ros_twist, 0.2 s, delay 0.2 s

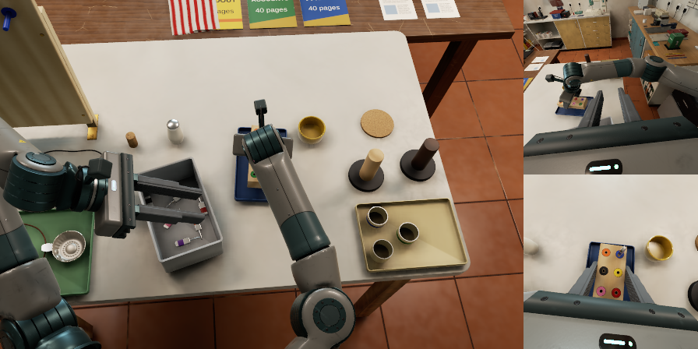R 687 321 52, 35 36 -87, 71 -71 -1, 60. L 407 194 327, 69 -46 -55, -53 -85 5, 36. Camera 251 -117 1108, 32 32 -89, 75 -66 4

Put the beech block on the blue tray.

right_twist: {linear: {x: 0.002, y: 0.000, z: -0.045}, angular: {x: -0.02, y: 0.03, z: 0.04}}
right_gripper: {position: 0.050}
left_twist: {linear: {x: 0.000, y: 0.000, z: 0.000}, angular: {x: 0.00, y: 0.00, z: 0.00}}
left_gripper: {position: 0.036}
